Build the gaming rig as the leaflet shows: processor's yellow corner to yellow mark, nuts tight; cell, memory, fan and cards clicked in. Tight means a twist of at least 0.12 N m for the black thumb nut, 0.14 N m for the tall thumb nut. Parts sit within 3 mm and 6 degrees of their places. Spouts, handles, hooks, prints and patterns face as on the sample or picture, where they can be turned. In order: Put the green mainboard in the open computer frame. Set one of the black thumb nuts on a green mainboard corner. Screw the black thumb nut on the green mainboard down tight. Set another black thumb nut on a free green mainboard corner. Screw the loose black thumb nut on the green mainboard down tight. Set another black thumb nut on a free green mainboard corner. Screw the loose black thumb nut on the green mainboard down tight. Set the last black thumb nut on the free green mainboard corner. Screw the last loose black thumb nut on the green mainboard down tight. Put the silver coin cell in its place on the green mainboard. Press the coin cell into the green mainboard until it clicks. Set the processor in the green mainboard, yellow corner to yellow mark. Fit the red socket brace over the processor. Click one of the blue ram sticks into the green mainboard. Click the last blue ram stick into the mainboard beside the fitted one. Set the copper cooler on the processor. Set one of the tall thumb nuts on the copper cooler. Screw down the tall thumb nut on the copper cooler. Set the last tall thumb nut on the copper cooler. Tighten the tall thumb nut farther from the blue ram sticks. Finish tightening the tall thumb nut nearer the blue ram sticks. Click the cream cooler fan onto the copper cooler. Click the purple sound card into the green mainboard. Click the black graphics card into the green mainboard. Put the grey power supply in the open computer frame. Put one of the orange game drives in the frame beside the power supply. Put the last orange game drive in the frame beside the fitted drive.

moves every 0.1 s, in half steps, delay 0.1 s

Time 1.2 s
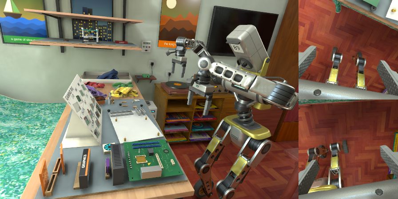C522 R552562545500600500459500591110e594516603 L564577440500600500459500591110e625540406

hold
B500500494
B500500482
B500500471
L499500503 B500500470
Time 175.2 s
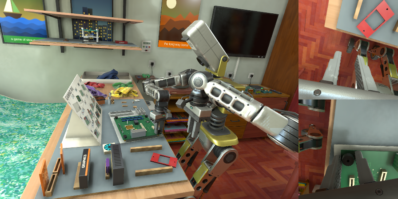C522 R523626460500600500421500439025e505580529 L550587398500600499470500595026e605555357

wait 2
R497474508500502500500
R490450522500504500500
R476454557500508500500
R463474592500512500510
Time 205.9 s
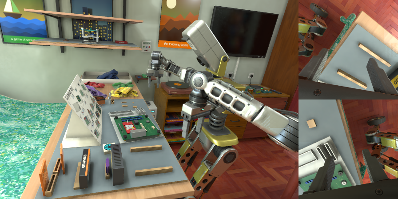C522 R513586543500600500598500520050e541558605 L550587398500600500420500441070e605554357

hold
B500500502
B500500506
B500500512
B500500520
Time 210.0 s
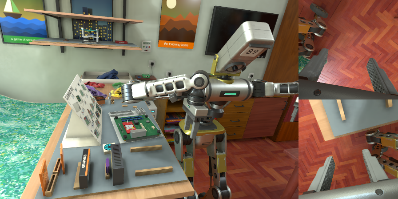C522 R548586399500600500478500598050e487558425 L693586437500600500561500420070e733554493

hold
hold
hold
B498500500
B492500499
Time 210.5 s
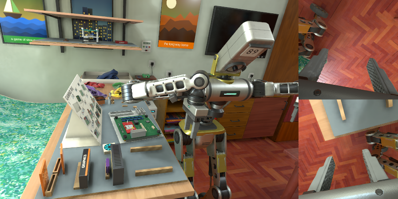C522 R548586399500600500479500598050e486558426 L693586437500600500561500420070e733554493

B484500498
B474500497
B465500496
B456500495
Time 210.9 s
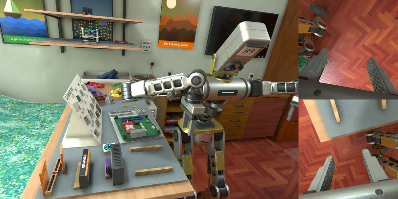C522 R545587407500600500479500598050e483558436 L691587444500600500560500420070e730554502

B449500494
B443501493
B438501492
B435501492
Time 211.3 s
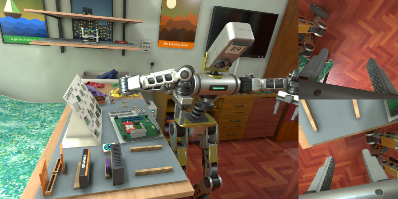C522 R538587430500600500481500598050e477558462 L684586465500600500558500419070e725554522

B432500492
B430500492
B430500491
B432501491
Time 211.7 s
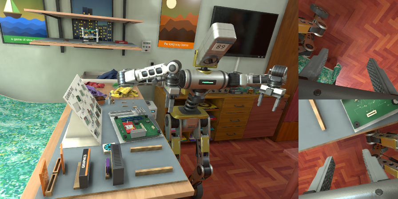C522 R530586461500600500483500599050e468558494 L676586491500600500556500417070e718554548

B434501492
B437500493
B442500493
B449500494
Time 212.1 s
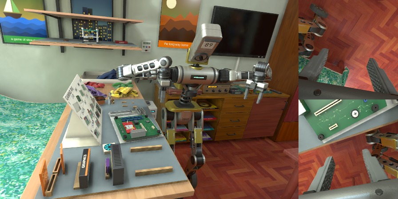C522 R522586490500600500486500599050e462558524 L670586517500600500554499416070e713554572

B456501495
B464500496
B472500496
B481500497
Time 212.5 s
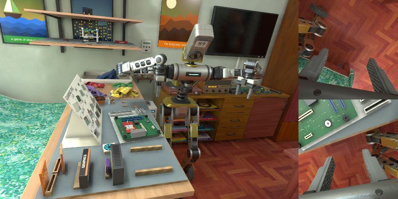C522 R518586508500600500487500599050e458558541 L666586534500600499553499415070e710554586

B490500499
B498500495
B501500481
B501500463
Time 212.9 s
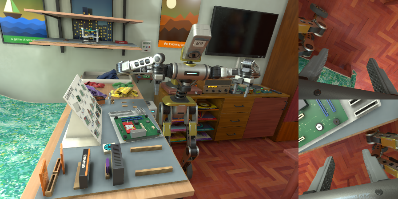C522 R516586513500600500489500599050e457558547 L664586536500600500552499415070e710554585

R496500502 L497500499 B499500448
B499500438
B499500436
B500500440
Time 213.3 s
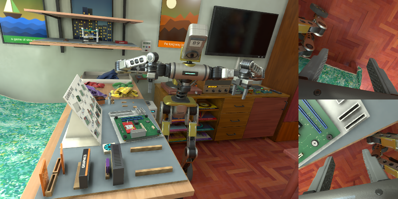C522 R503586524500600500505500600050e450558569 L653586523500600500538500407070e706554563

B500500451
B500500466
R502500499 B500500485
L503500501
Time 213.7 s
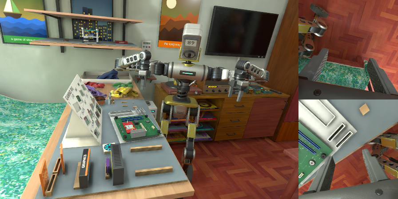C522 R494586534500600500518500598050e448558583 L643586514500600500525500403070e701554549

hold
hold
R500500500
hold
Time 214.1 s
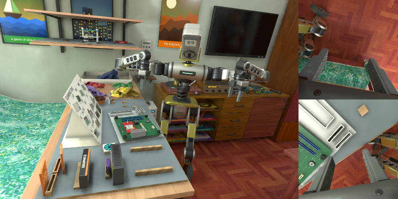C522 R495586534500600500517500598050e448558582 L644586514500600500526500403070e702554550

hold
R474506505500518500500
R447512509500540500500
R425518515500562500500
R416520514500576500474
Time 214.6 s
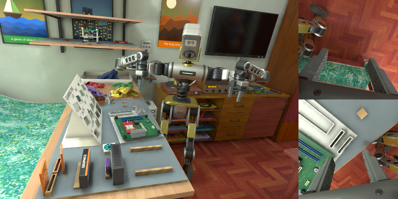C522 R487588535500600500536500593050e447559592 L644586514500600500525500403070e702554550

R415520515500584500500
R416520514500588500500
R421518515501592502500
R425518515501592502500
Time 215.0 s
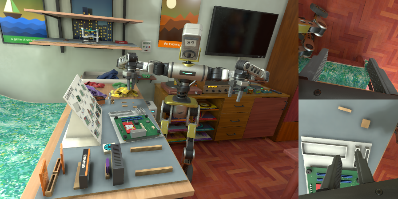C522 R469593539501600500585499553024e449559605 L644586514500600500526500403070e702554550

R429518513499592503500
R429516513501592502500e505502531
R431516512500592500500e505504520
R433516511500592500500e505502515
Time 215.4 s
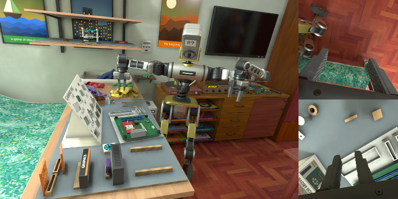C522 R454596541501600500599500487024e450559612 L644586514500600500526500403070e702554550

R433516511501594502500
R434516510501594502500
R435514512499592503500
R433516513498592501500
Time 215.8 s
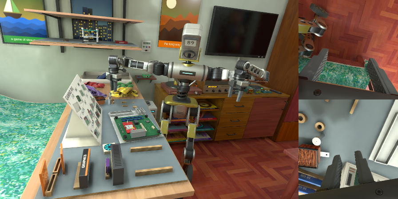C522 R439600544500600500568500426024e451558614 L644587514500600500526500403070e702554550

R433516511500594500500
R433516511500594500500e497504493
R433516511501592502500e496504486
R431516512501592502500e496502486
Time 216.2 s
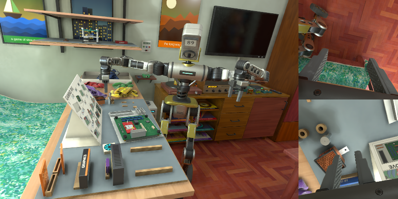C522 R425603547501600500505500400024e451559613 L644587514500600500525500403070e702554550

R427518514501592502500e494504483
R424518513500592500500
R420518513500590500500
R418520514501588502500
